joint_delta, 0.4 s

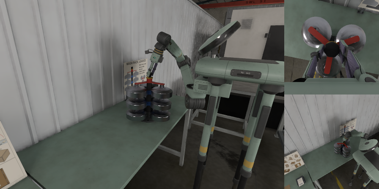R joints 57 123 -37 111 -54 108 65, 532 99 343, 34 7 -94, 20 -98 0, 44. Torso joints 603. Base. Camera 18 1050 568, 49 -81 -33, -85 -52 2

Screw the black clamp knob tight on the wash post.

R444405527485505520214509 B500500500
